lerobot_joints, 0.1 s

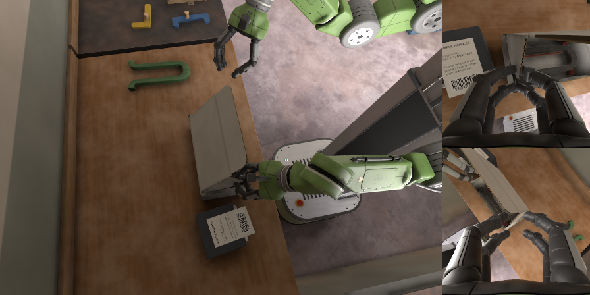R joints 8 -24 82 73 76 -131 87, 534 -146 266, 43 41 -80, 80 -58 14, 24, tips 18 -20 147, 18 20 147, -18 19 147, -18 -19 147. L joints -2 -36 75 70 41 -91 110, 545 122 121, 51 -25 -82, -21 -96 17, 0, tips 19 7 145, 18 -6 144, -18 -5 145, -18 5 145. Torso joints 773. Base. Camera 658 278 803, -10 -36 -93, -98 19 3
{"right_j1.pos": 8.4, "right_j2.pos": -24.0, "right_j3.pos": 82.0, "right_j4.pos": 72.8, "right_j5.pos": 76.5, "right_j6.pos": -131.3, "right_j7.pos": 86.5, "right_grip.pos": 19, "right_thumb_x.pos": 18.3, "right_thumb_y.pos": -19.8, "right_thumb_z.pos": 146.9, "right_index_x.pos": 18.4, "right_index_y.pos": 20.4, "right_index_z.pos": 146.8, "right_middle_x.pos": -18.4, "right_middle_y.pos": 19.4, "right_middle_z.pos": 146.7, "right_ring_x.pos": -18.4, "right_ring_y.pos": -19.4, "right_ring_z.pos": 146.7, "left_j1.pos": -2.1, "left_j2.pos": -36.1, "left_j3.pos": 75.1, "left_j4.pos": 69.5, "left_j5.pos": 41.0, "left_j6.pos": -91.1, "left_j7.pos": 110.3, "left_grip.pos": 0, "left_thumb_x.pos": 18.7, "left_thumb_y.pos": 6.8, "left_thumb_z.pos": 145.4, "left_index_x.pos": 18.4, "left_index_y.pos": -5.7, "left_index_z.pos": 144.3, "left_middle_x.pos": -18.4, "left_middle_y.pos": -4.7, "left_middle_z.pos": 144.7, "left_ring_x.pos": -18.4, "left_ring_y.pos": 4.9, "left_ring_z.pos": 144.7, "t1.pos": 772.7, "forward.pos": 0.0, "left.pos": 0.0, "turn_left.pos": 0.0}

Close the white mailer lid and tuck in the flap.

{"right_j1.pos": 6.3, "right_j2.pos": -22.6, "right_j3.pos": 80.8, "right_j4.pos": 73.8, "right_j5.pos": 78.0, "right_j6.pos": -130.4, "right_j7.pos": 80.0, "right_grip.pos": 19, "right_thumb_x.pos": 19.0, "right_thumb_y.pos": -19.2, "right_thumb_z.pos": 146.6, "right_index_x.pos": 18.4, "right_index_y.pos": 20.5, "right_index_z.pos": 146.9, "right_middle_x.pos": -18.4, "right_middle_y.pos": 19.8, "right_middle_z.pos": 146.8, "right_ring_x.pos": -18.4, "right_ring_y.pos": -20.2, "right_ring_z.pos": 147.2, "left_j1.pos": -2.0, "left_j2.pos": -35.4, "left_j3.pos": 74.9, "left_j4.pos": 68.6, "left_j5.pos": 41.3, "left_j6.pos": -91.5, "left_j7.pos": 110.1, "left_grip.pos": 0, "left_thumb_x.pos": 18.5, "left_thumb_y.pos": -16.2, "left_thumb_z.pos": 131.4, "left_index_x.pos": 19.4, "left_index_y.pos": 23.4, "left_index_z.pos": 127.3, "left_middle_x.pos": -18.4, "left_middle_y.pos": 26.3, "left_middle_z.pos": 123.7, "left_ring_x.pos": -18.4, "left_ring_y.pos": -26.1, "left_ring_z.pos": 123.7, "t1.pos": 772.5, "forward.pos": 0.1, "left.pos": 0.0, "turn_left.pos": 0.0}
